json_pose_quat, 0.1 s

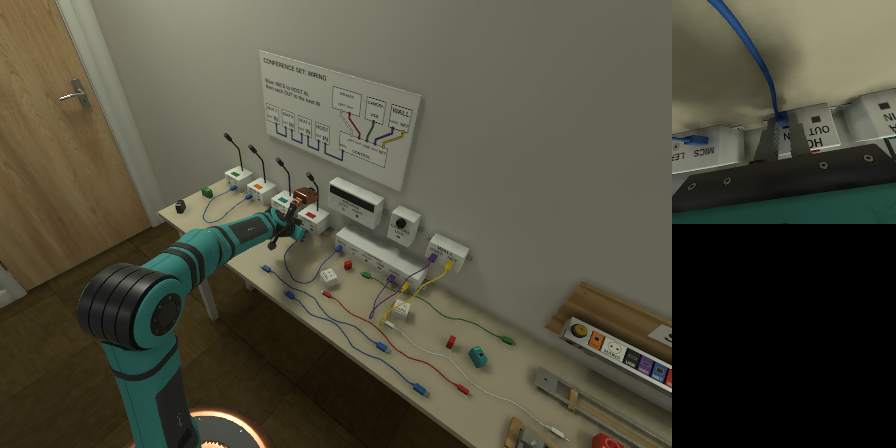R 738 368 36, 71 13 -69, -19 98 0, 15. Base. Camera 180 -367 880, 53 54 -65, 74 -67 5
{"arm": {"position": [0.738, 0.368, 0.036], "rotation": [0.393, -0.086, 0.915, 0.035], "gripper": 0.015}, "base": [0.000, 0.000, 0.000]}

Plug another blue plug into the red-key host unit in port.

{"arm": {"position": [0.745, 0.368, 0.036], "rotation": [0.394, -0.086, 0.915, 0.035], "gripper": 0.000}}
